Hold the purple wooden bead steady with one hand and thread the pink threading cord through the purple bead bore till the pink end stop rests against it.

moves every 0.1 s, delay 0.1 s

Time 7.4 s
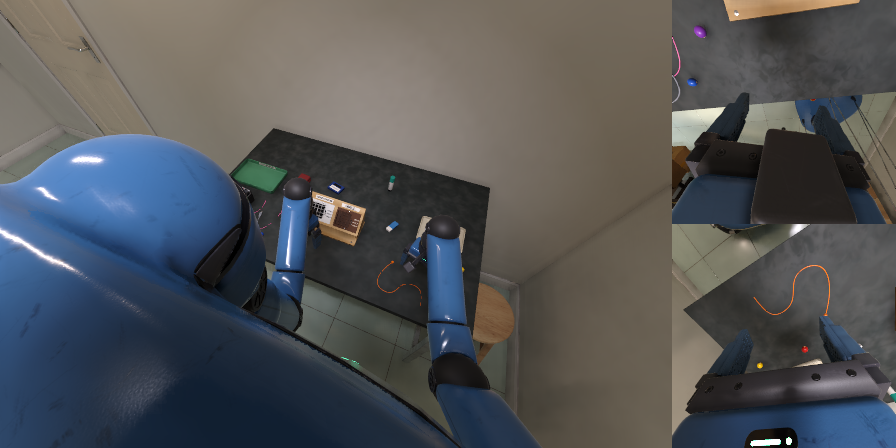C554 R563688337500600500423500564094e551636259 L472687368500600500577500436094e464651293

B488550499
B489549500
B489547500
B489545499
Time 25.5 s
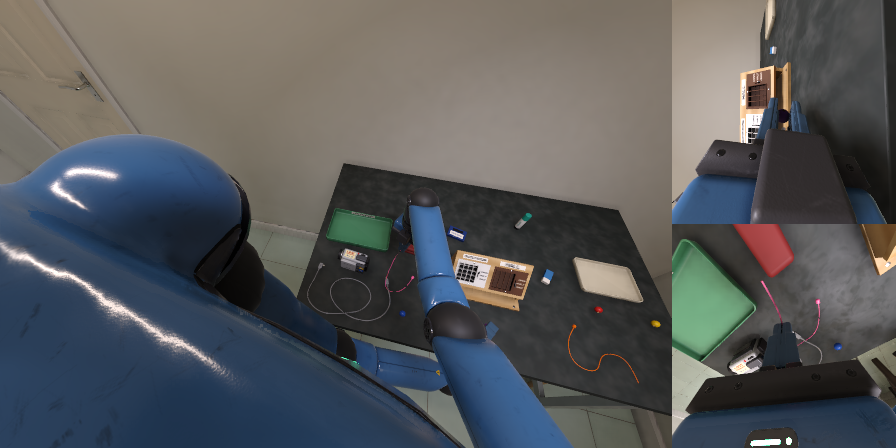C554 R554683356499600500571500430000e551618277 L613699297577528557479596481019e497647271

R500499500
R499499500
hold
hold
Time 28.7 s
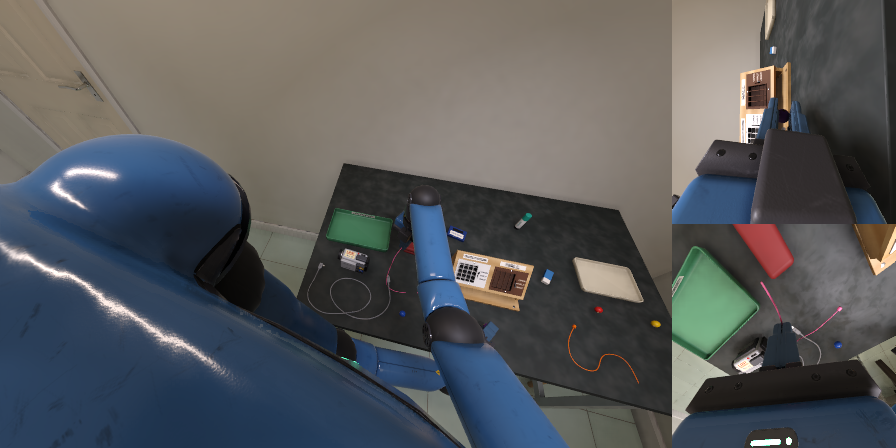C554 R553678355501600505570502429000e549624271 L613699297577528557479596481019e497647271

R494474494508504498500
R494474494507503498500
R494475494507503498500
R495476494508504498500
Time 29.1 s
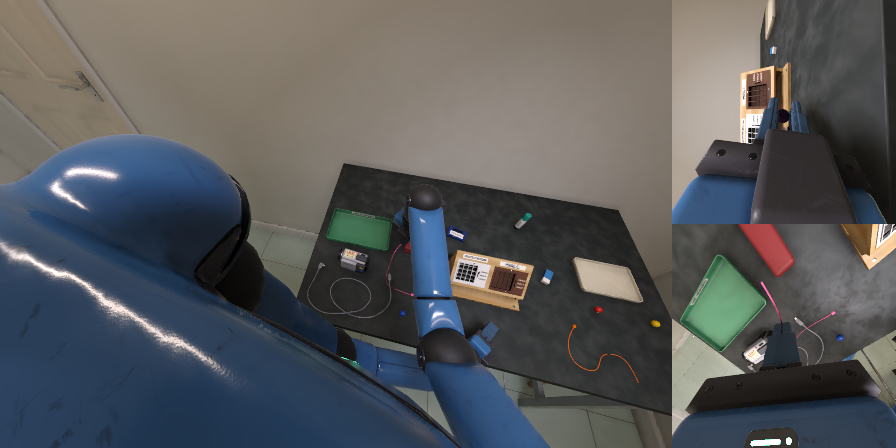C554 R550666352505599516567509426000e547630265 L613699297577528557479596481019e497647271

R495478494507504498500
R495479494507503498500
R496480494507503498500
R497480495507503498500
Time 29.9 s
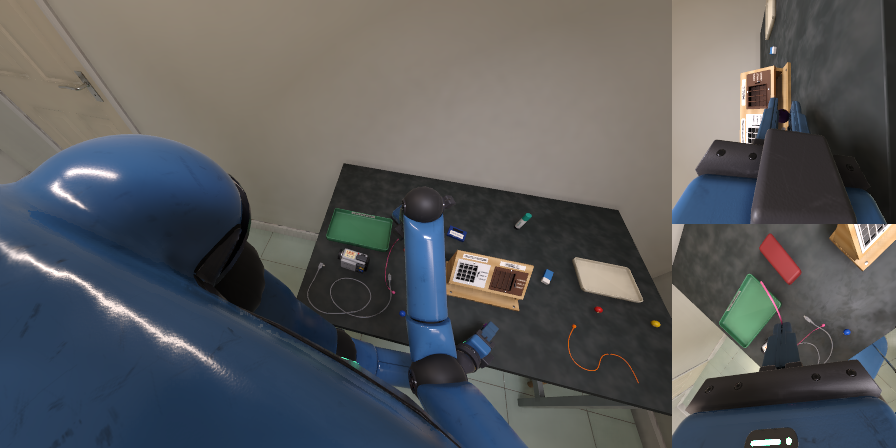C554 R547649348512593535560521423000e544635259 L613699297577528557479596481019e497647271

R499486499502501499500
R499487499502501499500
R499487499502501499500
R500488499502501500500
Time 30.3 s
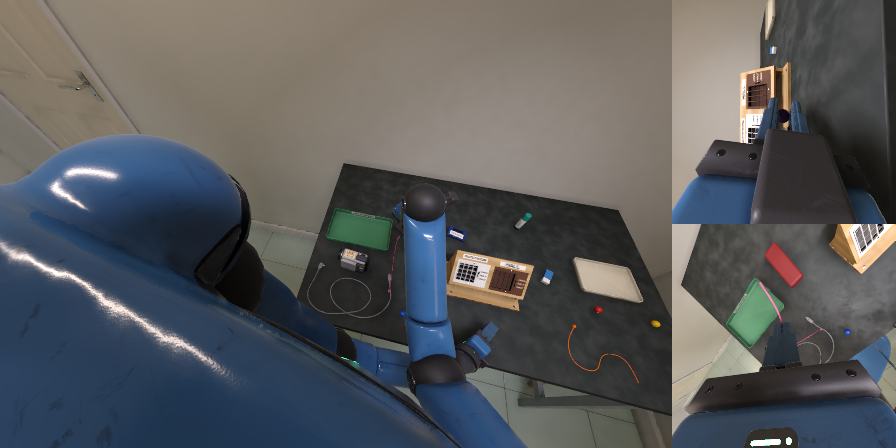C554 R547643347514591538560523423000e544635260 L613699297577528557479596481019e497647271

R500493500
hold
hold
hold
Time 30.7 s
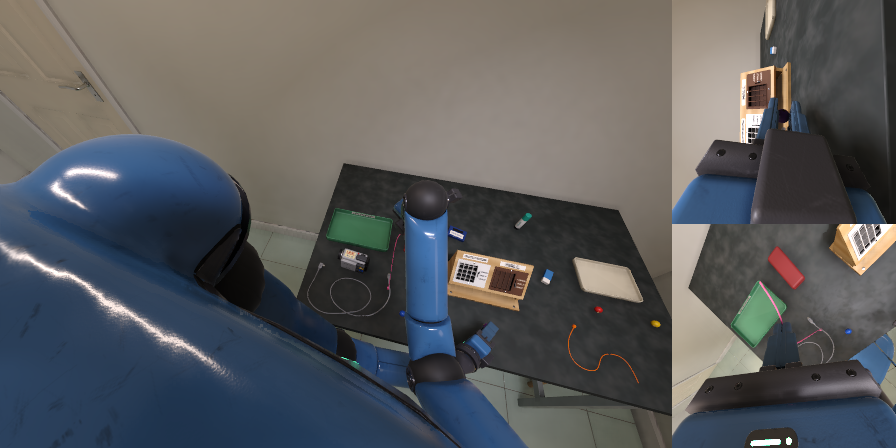C554 R547641347514591539559524423000e544634260 L613699297577528557479596481019e497647271

hold
hold
hold
hold
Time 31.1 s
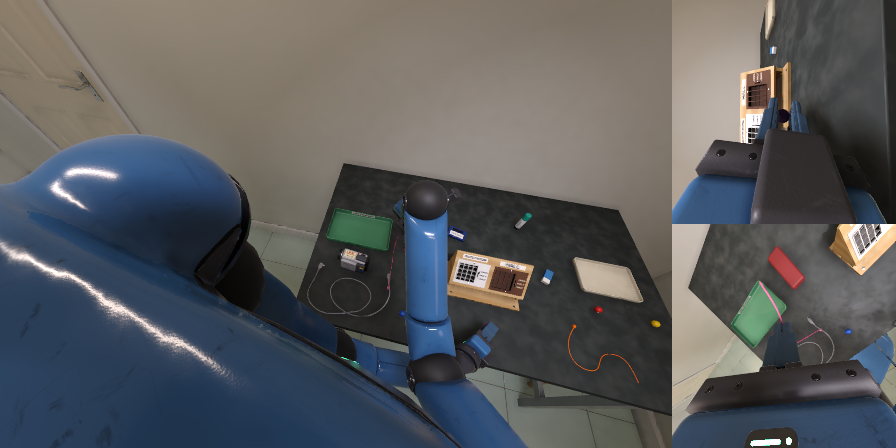C554 R547641347514591539559524423000e544634260 L613699297577528557479596481019e497647271

hold
hold
hold
hold
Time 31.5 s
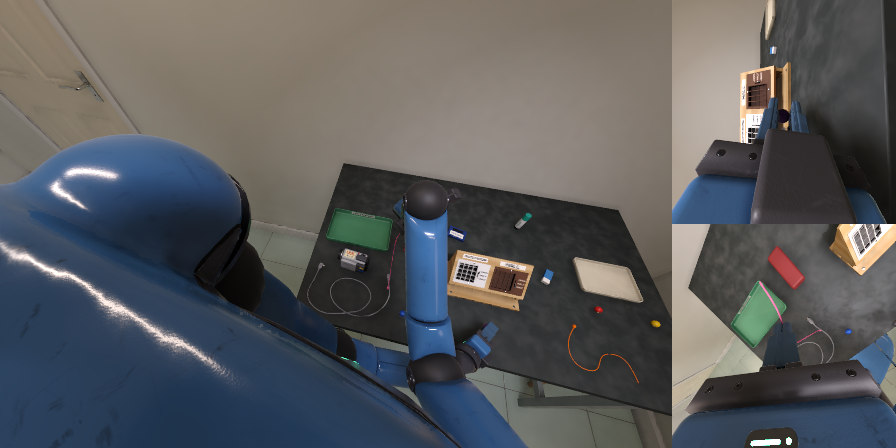C554 R547641347514591539559524423000e544634260 L613699297577528557479596481019e497647271

R498499499501502500500
R497498497502505501500
R495497495503508503500
R494497494504511504500
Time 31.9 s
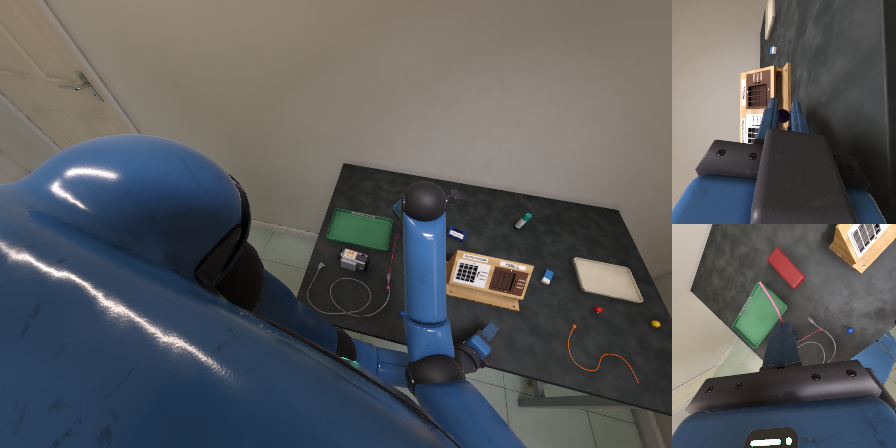C554 R546640347515590540555526420000e543635259 L613699297577528557479596481019e497647271

R493496493504514505500
R492496493504515505500
R491495493505514505500
R492496493504514505500
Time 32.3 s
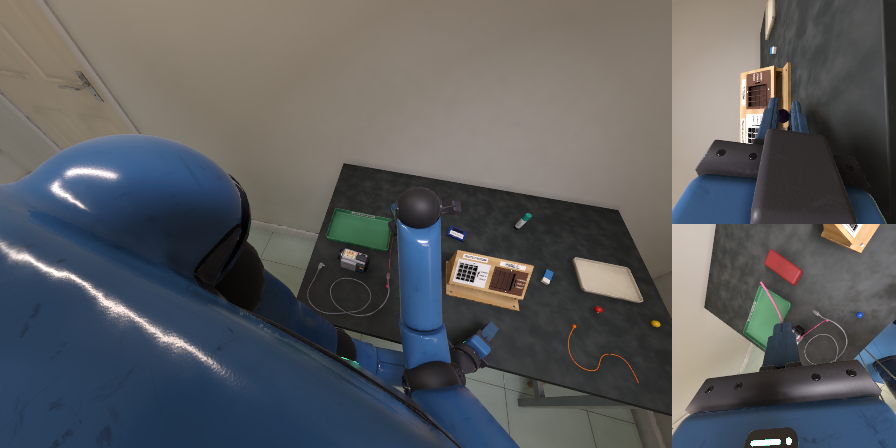C554 R542639344517589543535535413000e541637256 L613699297577528557479596481019e497647271

R493496493504513505500
R493497494504512504500
R495497495503509503500
R497498497501505502500
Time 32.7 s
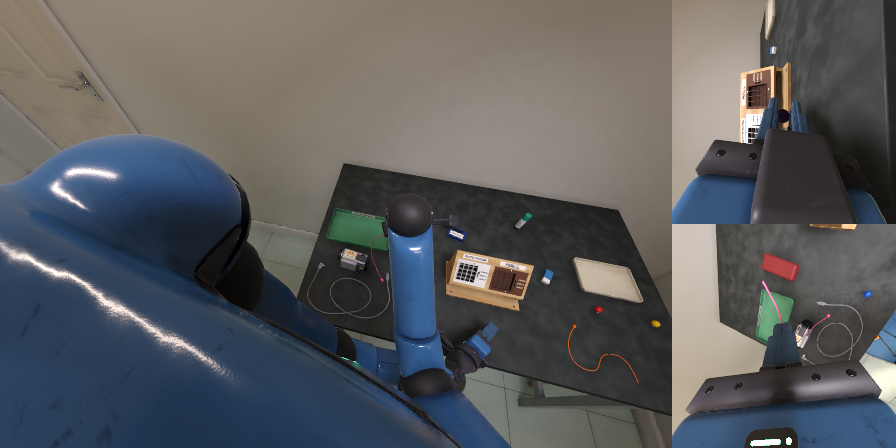C554 R539637341519587545515543411000e539638255 L613699297577528557479596481019e497647271

R499499499500503501500
R500500500500501500500
R500500500
hold
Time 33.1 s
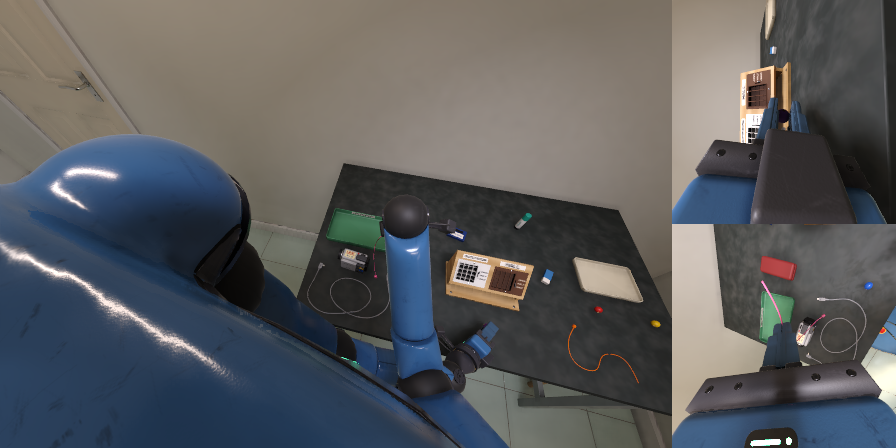C554 R539637340520587545511543411000e539638255 L613699297577528557479596481019e497647271

hold
hold
hold
hold
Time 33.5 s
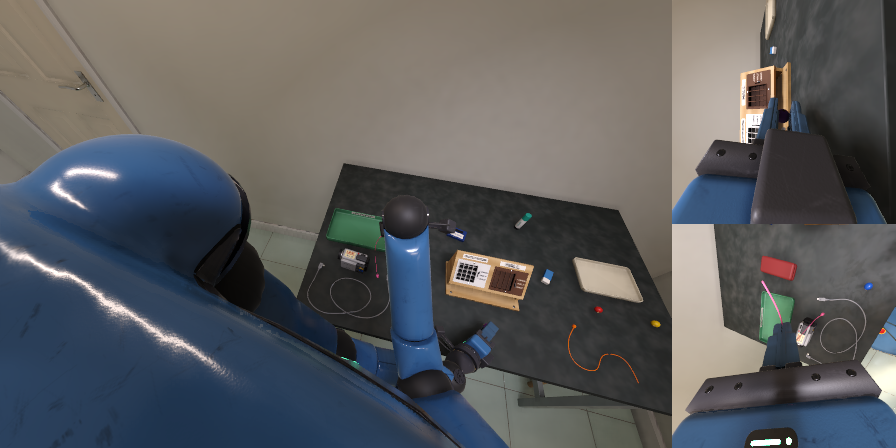C554 R539637340520587545512543411000e539638255 L613699297577528557479596481019e497647271

hold
hold
hold
hold
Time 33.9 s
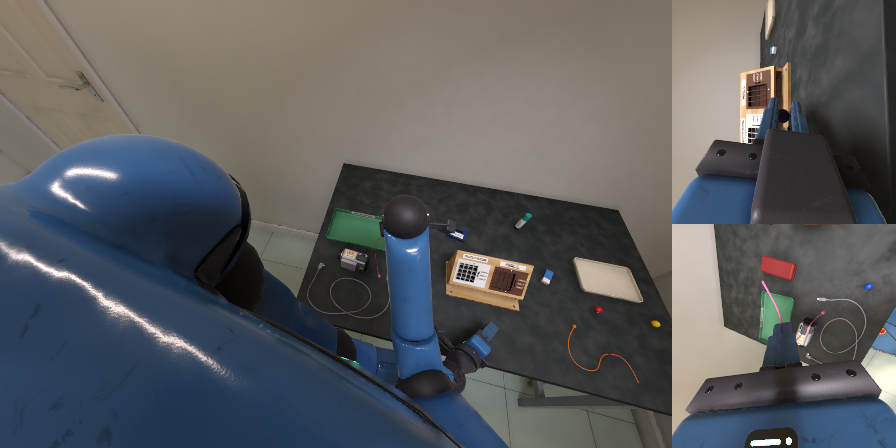C554 R539637340520587545512543411000e539638255 L613699297577528557479596481019e497647271

hold
hold
hold
hold
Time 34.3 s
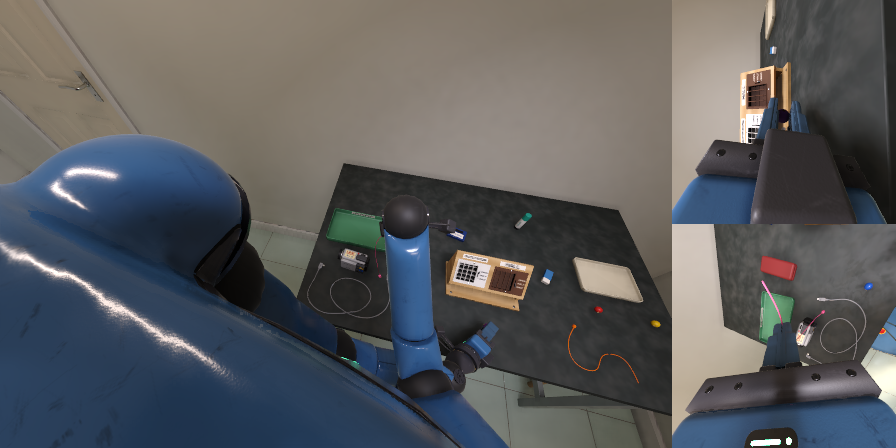C554 R539637340520587545512543411000e539638255 L613699297577528557479596481019e497647271

R505500501500502500500
R511501503500505501500
R517502505500507502500
R523503505500509502500
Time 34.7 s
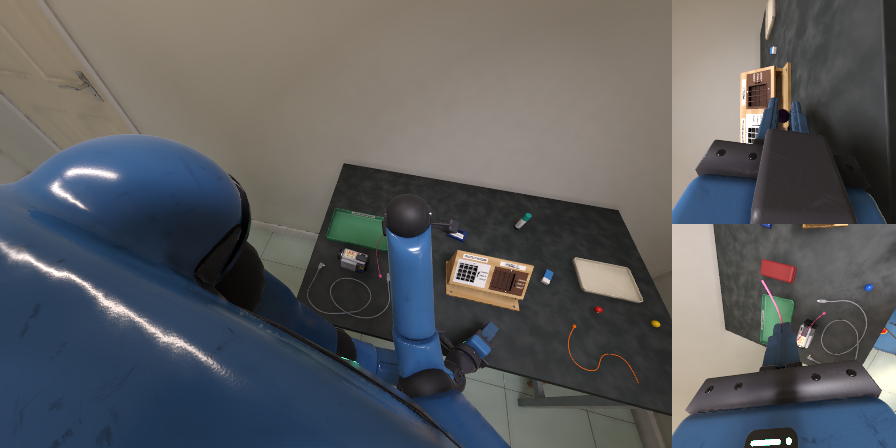C554 R542637341521587544507543410000e540637256 L614699297577528557479596481019e497647271

R530506504500511502500
R533509502500513503500
R533513497499515503500
R532515493499517503500
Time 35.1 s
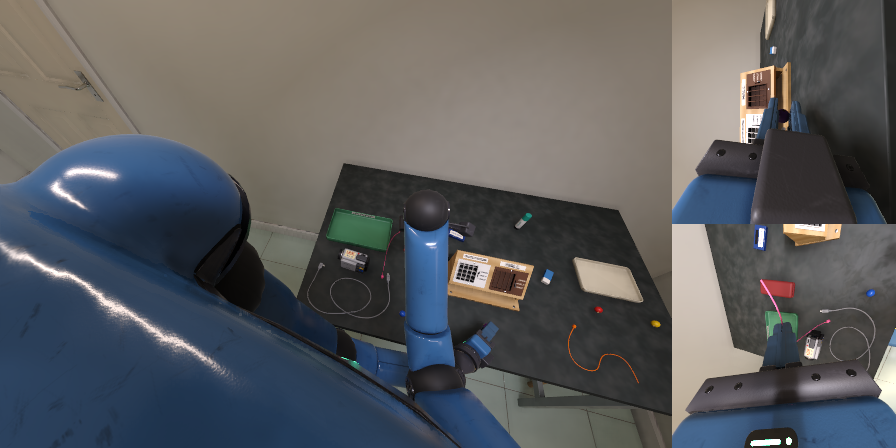C554 R555641343525589539489543410000e545637256 L613699297577528557479596481019e497647271

R531518489499517503500
R530520487498516503500
R528521486498516503500
R527523485498516504500
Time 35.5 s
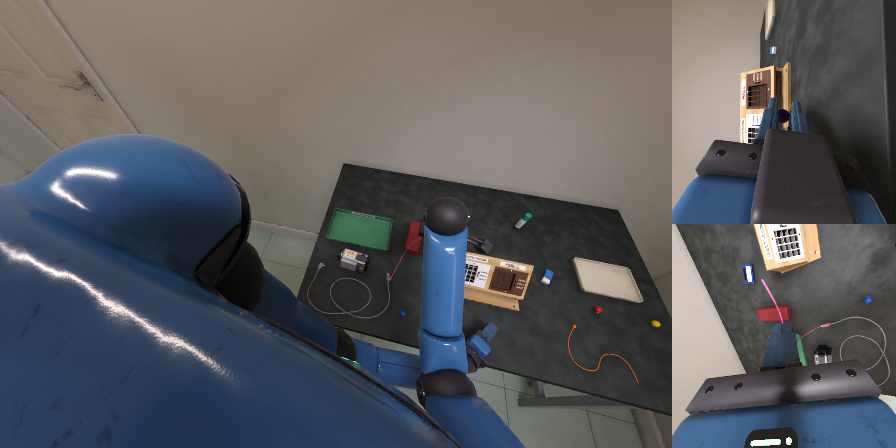C554 R569649338529591530464539415000e550639253 L613699297577528557479596481019e497647271

R525524485497515506500
R524525486496514508500
R522527486496514509500
R521528486496514510500
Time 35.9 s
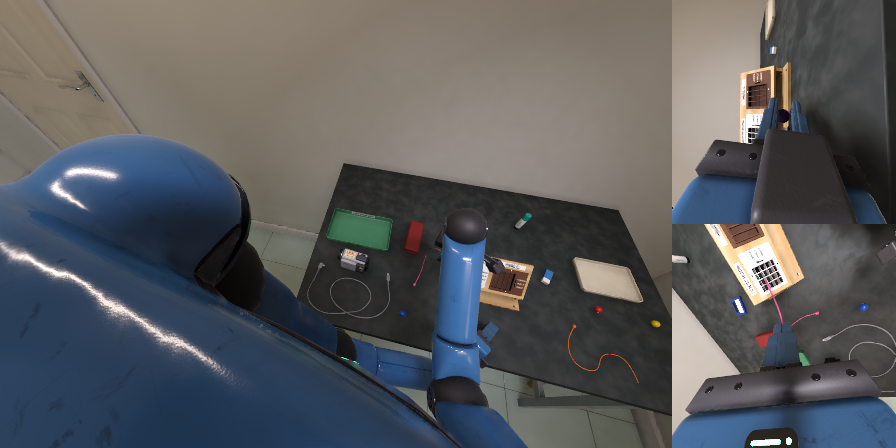C554 R580660332526595519442531424000e555641250 L613699297577528557479596481019e497647271

R520528487496514510500
R519528487496515510500
R517528488496514510500 L502501501
R515527490496513509500 L505503503
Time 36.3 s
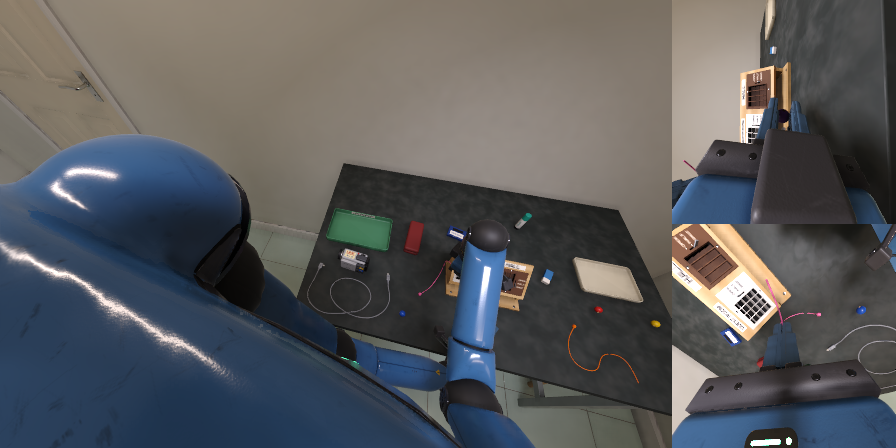C554 R589673326514599508423516438000e561641248 L614699297577528557479596481019e497647271

R514527492495511507500 L506504504
R514528493494510506500 L505504504
R512529494493510506500
R510529494493510506500 L501500500
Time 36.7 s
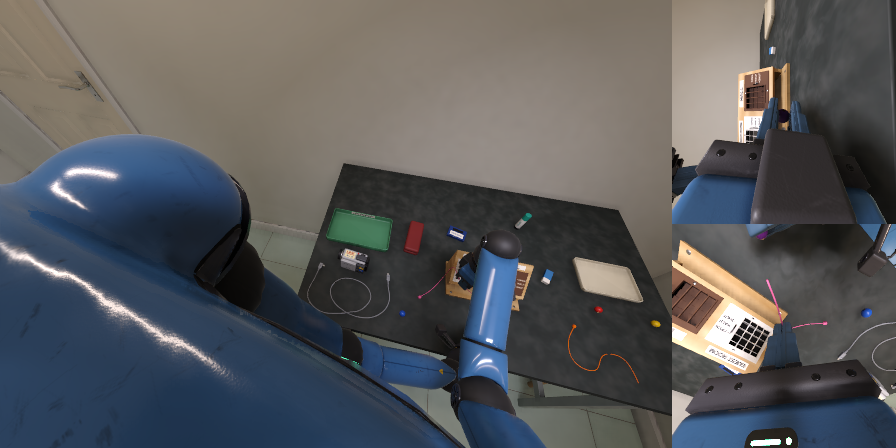C554 R595686322503600498413502451000e566639250 L616701299577528557479596482019e501646271

R509525495494509506500
R508522495495508505500
R507517494497505502500 L500500500
R506514494499502500500
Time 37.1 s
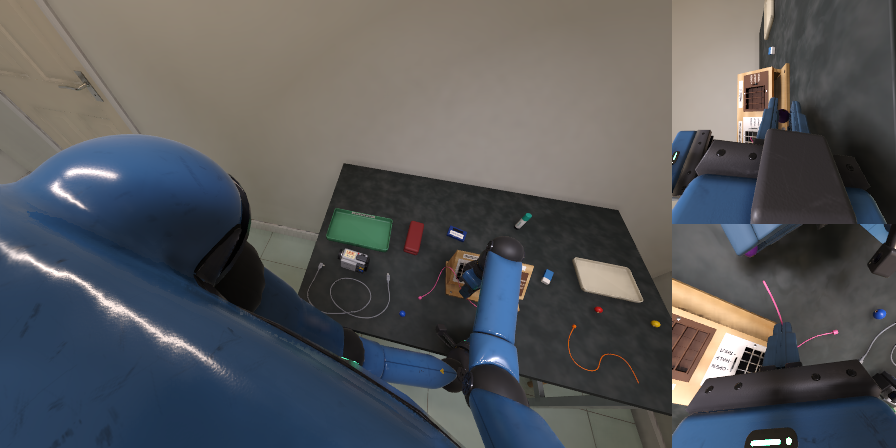C554 R599697320494599489407490464000e570636253 L616701299577528557479596481019e501646271

R505511494
R504508494
hold
hold
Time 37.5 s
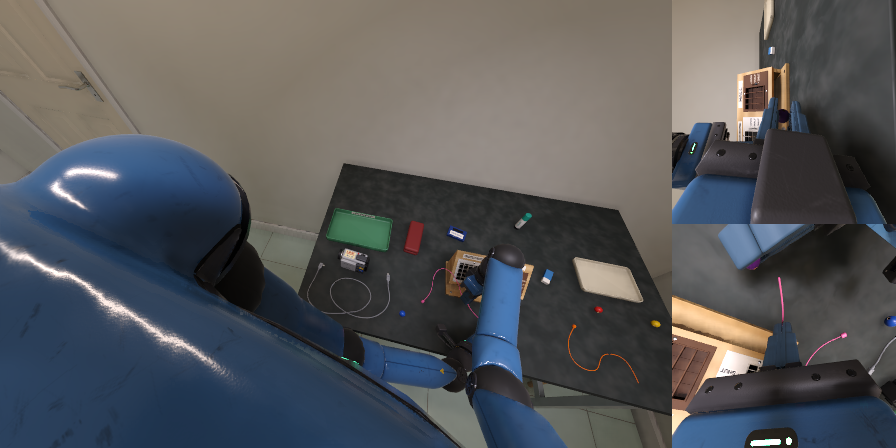C554 R601701318494599489407490465000e570637252 L616701299577528557479596481019e501646271

hold
R500500500
hold
hold
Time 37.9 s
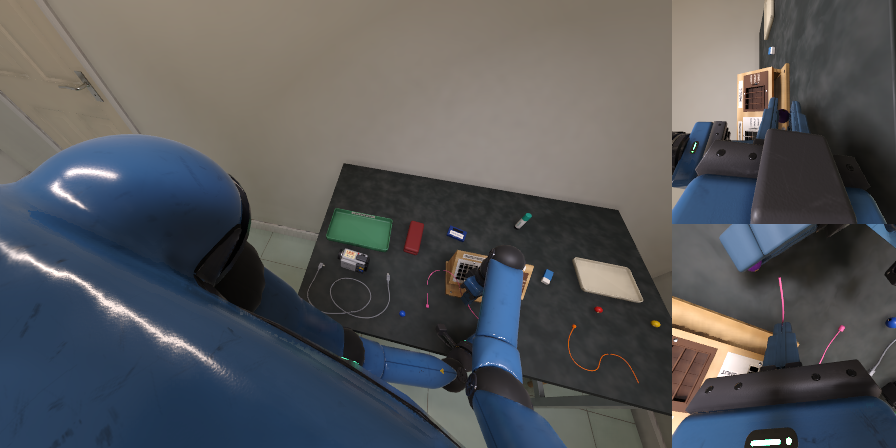C554 R601701318494599489407491464000e570637252 L616701299577528557479596481019e501646271

hold
hold
hold
hold
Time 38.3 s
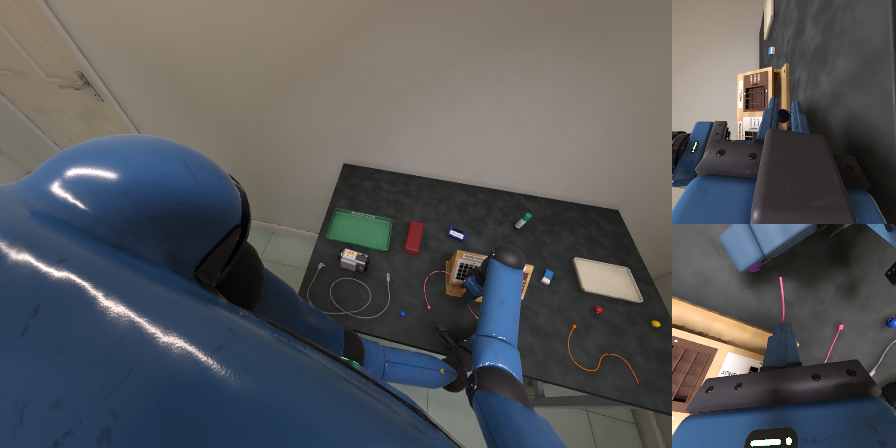C554 R601701318494599489407491464000e570637252 L616701299577528557479596481019e501646271

hold
hold
R500500500502498502500
R500500501504496503500
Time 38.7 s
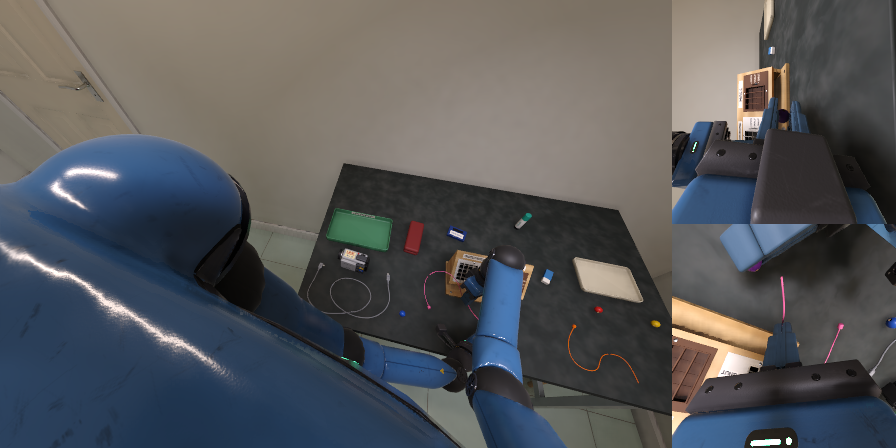C554 R601701318494599490407490464000e571637252 L616701299577528557479596481019e501646271

R500499501507494504500
R500499501510492506500
R501498501511490506500
R501498500512489507500
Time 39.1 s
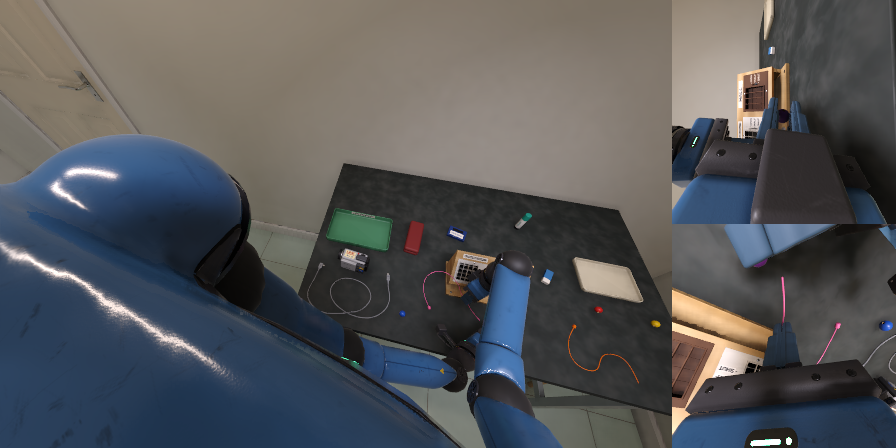C554 R601701318487599500412488453000e571639247 L616701299577528557479596481019e501646271

R501497498512490507500
R500497497510491506500
R499496497508493504500
R499497497505495503500
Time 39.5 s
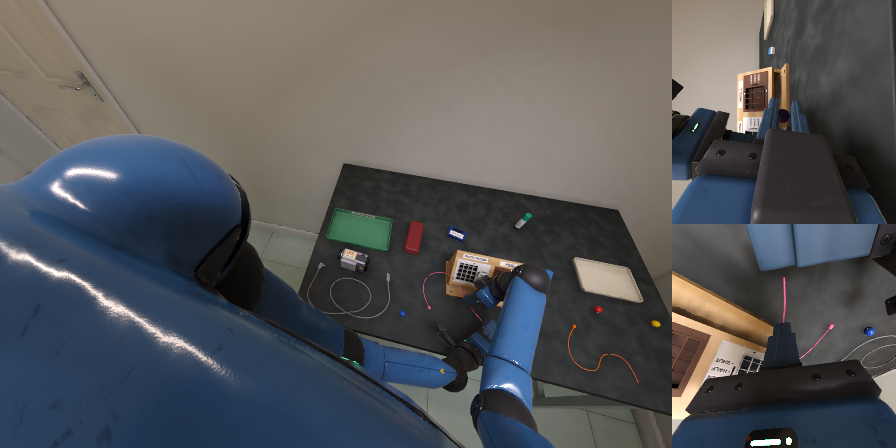C554 R602700318477596514422490439000e572642242 L616701299577528557479596481019e501646271

hold
R500499500
hold
hold
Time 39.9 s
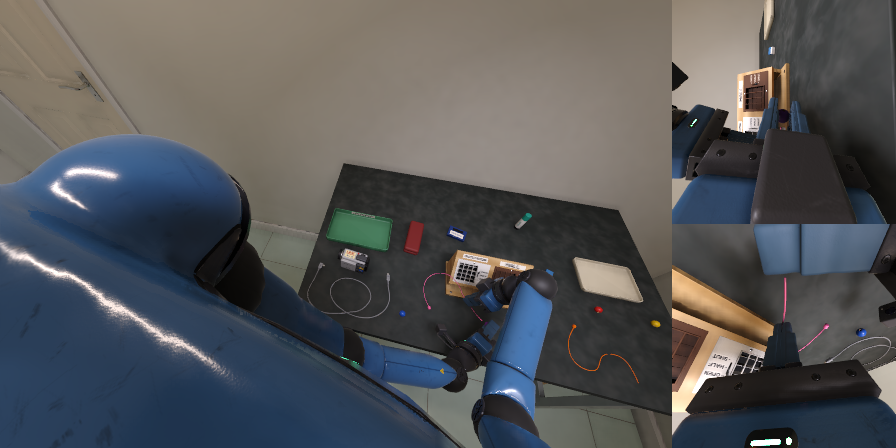C554 R601699317474595516424490436000e572642241 L616701299577528557479596481019e501646271

hold
R502500500
R504500501
hold
hold
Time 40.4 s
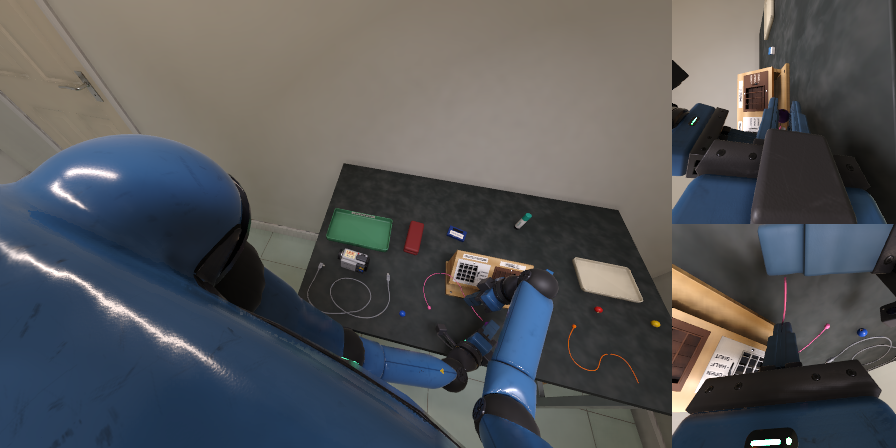C554 R602699317474595516424490436000e573641242 L616701299577528557479596481019e501646271

hold
R500500499
R501501499
R502501498
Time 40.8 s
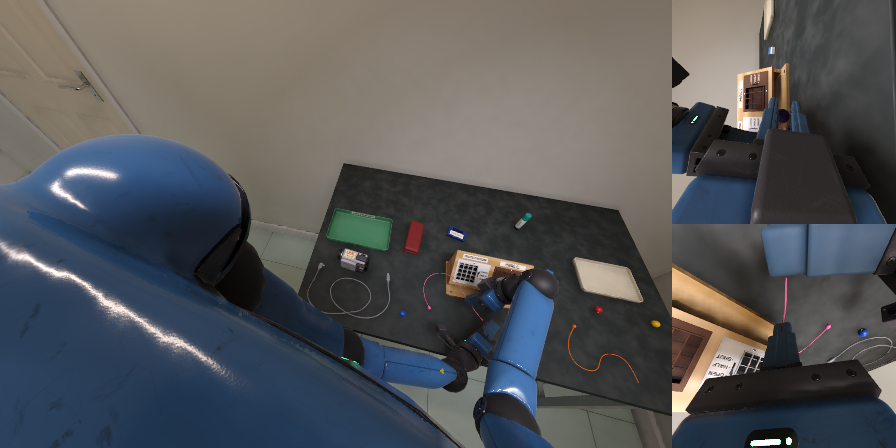C554 R603700317474595516424490436000e573641242 L616701299577528557479596481019e501646271

R502500497
R502499496
R503499495
R503499495
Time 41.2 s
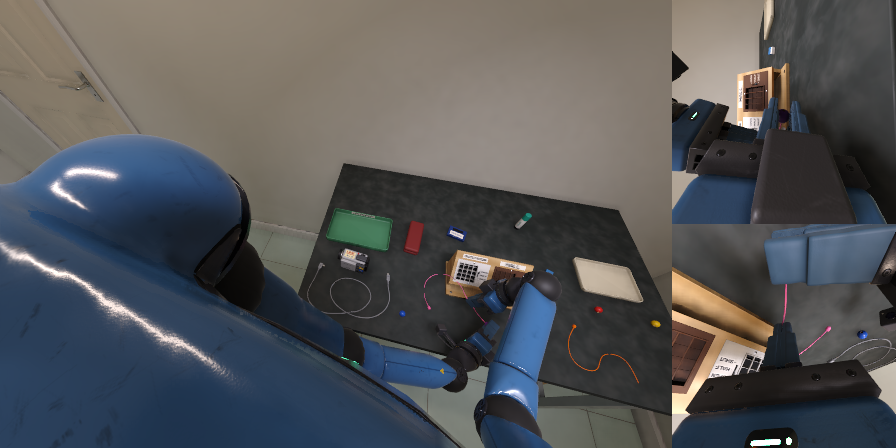C554 R604699315474595516424490436000e573642241 L616701299577528557479596481019e501646271

R502500495
hold
hold
hold
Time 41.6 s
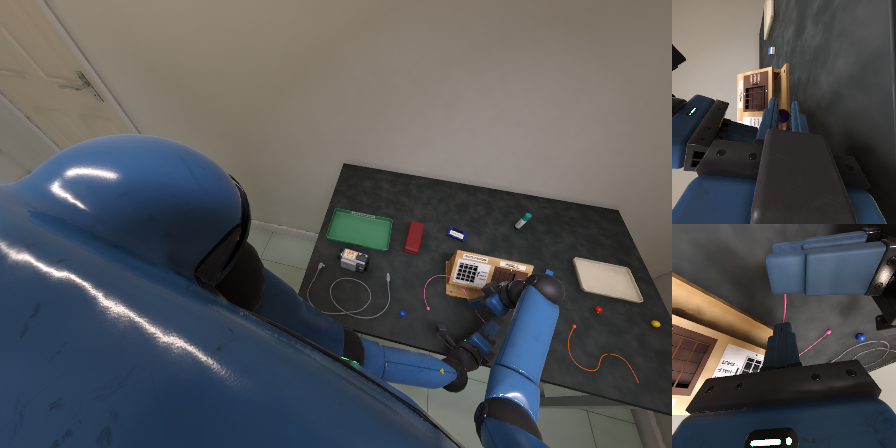C554 R604700314474595516424490436000e573642240 L616701299577528557479596481019e501646271

R500499500
hold
R501500499
R502501496498498498500
R503502492496497496500
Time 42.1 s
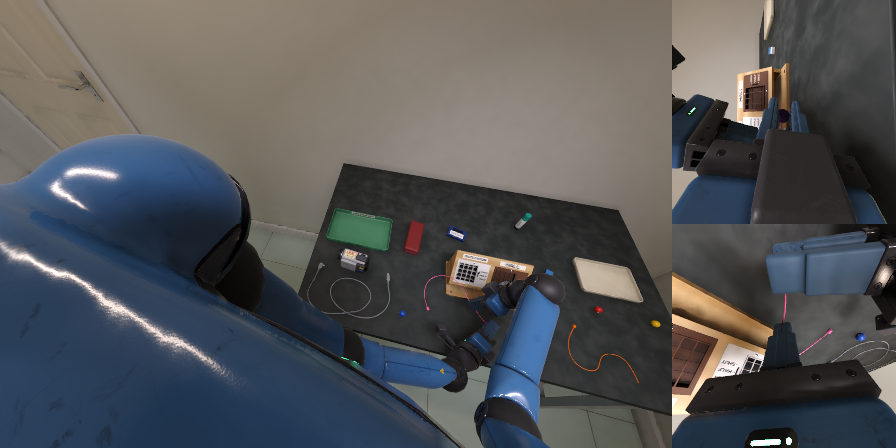C554 R605700314475596515424490436000e573642240 L616701299577528557479596481019e501646271

R503502490495496495500
R504502488494495495500
R504501488493494494500
R504501489494495494500
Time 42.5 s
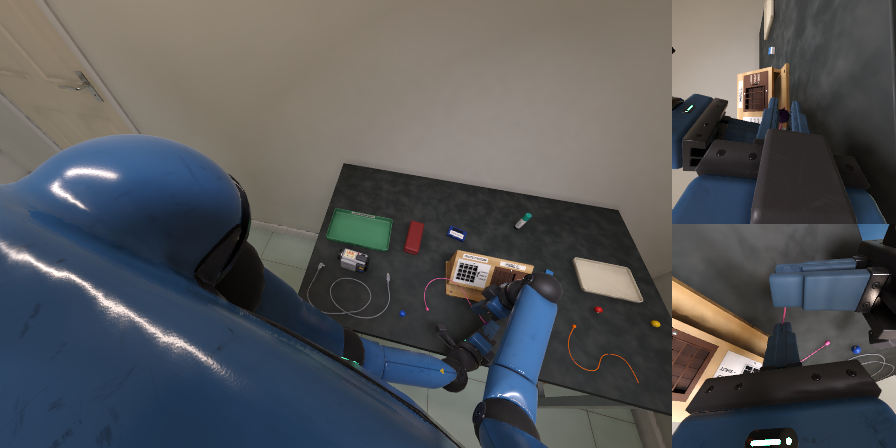C554 R607701309481598506428490432000e572642240 L616701299577528557479596481019e501646271

R504501490495497496500
R503500492497498498500
R502500496498499499500
hold
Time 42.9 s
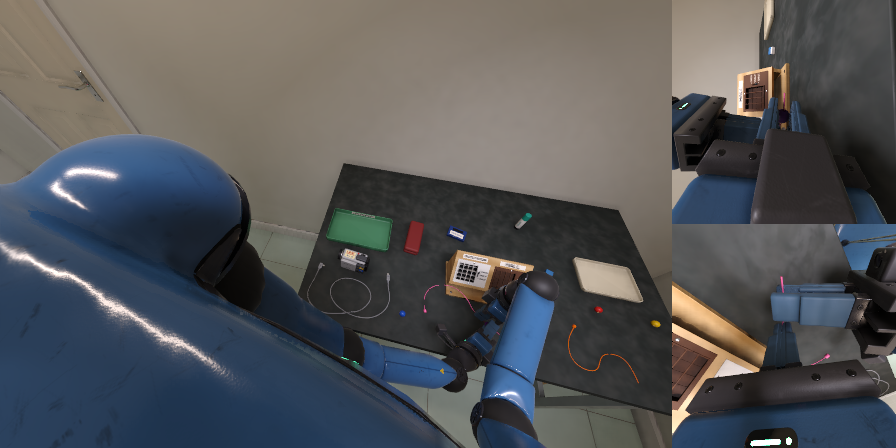C554 R608701305486599499430490429000e571643240 L616701299577528557479596481019e501646271

hold
hold
hold
R499499500501500500518
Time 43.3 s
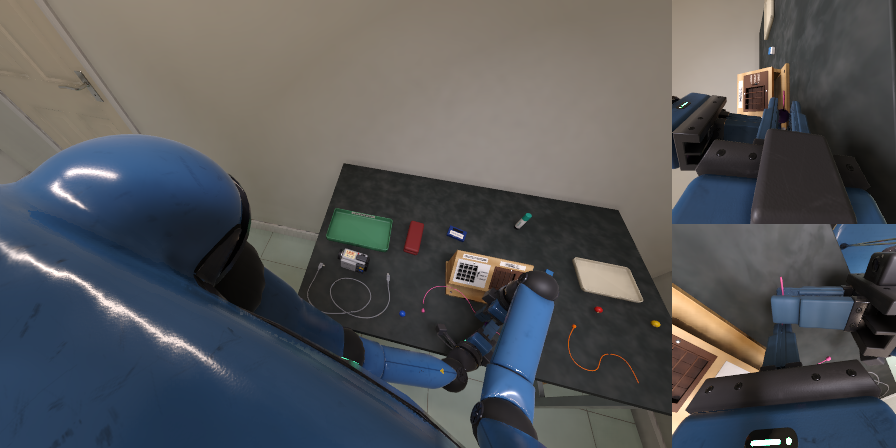C554 R608701305487599498430489429000e571643240 L616701299577528557479596481019e501646271

hold
R500500499500500500500
hold
hold
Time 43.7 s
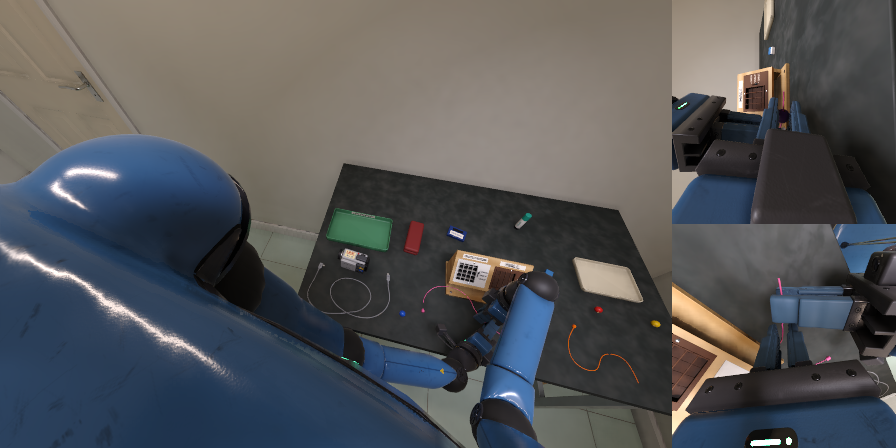C554 R608701305487599499430490429018e571643240 L616701299577528557479596481019e501646271

hold
R500498501
R499492502
R499483503
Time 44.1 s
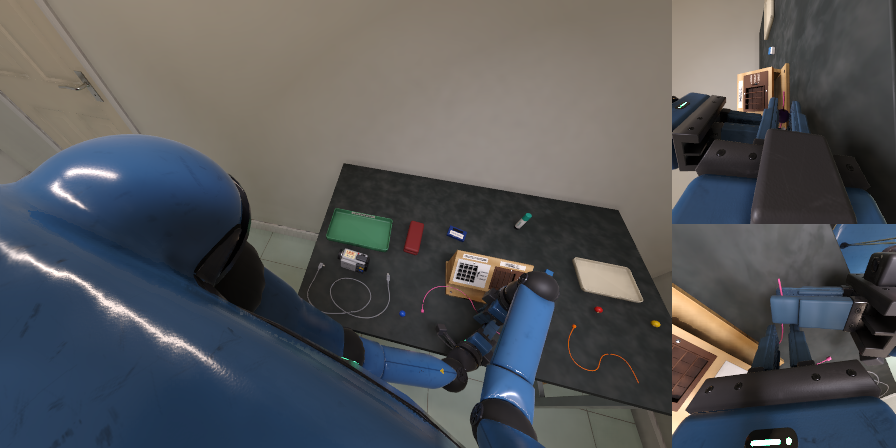C554 R608700306487599499430490429018e571643240 L616701299577528557479596481019e501646271

R501473504
R505469499499501500500
R513477486498504499500
R521487474497507497500
